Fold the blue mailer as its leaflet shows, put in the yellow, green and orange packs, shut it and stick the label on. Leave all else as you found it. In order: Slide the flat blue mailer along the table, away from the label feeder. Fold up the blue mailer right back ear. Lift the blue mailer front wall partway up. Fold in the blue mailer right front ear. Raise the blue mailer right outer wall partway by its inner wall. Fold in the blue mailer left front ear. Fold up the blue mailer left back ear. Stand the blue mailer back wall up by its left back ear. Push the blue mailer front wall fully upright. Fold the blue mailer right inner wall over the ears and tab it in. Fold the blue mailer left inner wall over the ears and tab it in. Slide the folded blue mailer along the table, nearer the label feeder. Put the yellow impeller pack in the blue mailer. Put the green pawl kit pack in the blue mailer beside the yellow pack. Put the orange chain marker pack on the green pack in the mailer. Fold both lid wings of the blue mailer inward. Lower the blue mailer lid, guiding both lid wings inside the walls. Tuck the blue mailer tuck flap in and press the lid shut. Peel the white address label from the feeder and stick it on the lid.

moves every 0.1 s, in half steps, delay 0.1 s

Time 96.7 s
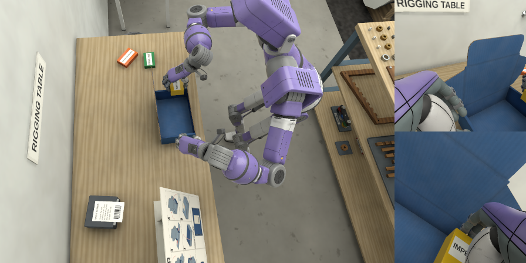C566 R494777424501600501401501484055t515512624i521582625m504583625r488583622e515749504 L509755364503582557600500495021t515471624i521435626m504435625r487435621e588764332

R507500376498498502500e483450391
R505502376e493448390
R504502380500498500500e507470390
R506500386e514466397
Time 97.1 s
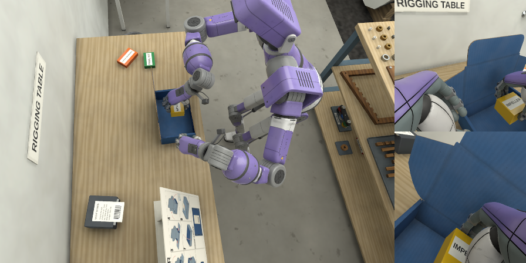C566 R495777400500600501401500484055t515512624i521582625m504583625r488583622e514740479 L509755364503582557600500495021t515471624i521435626m504435625r487435621e589764332

R505502428e512472437
R501498476e504486482
hold
hold
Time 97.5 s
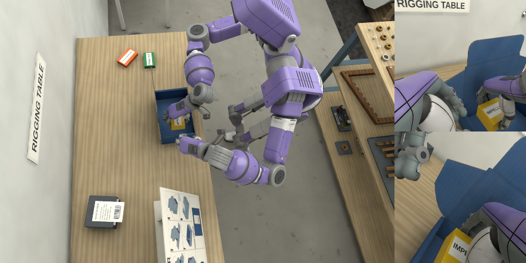C566 R496778391500600501401500483055t515512624i521582625m504583625r488583622e515736470 L509755364503582557600500495021t515471624i521435626m504435625r487435621e589764332

R498536502e499508508
R498570502498500500500e501524508
R498580504e505538507
R500574504e508538503
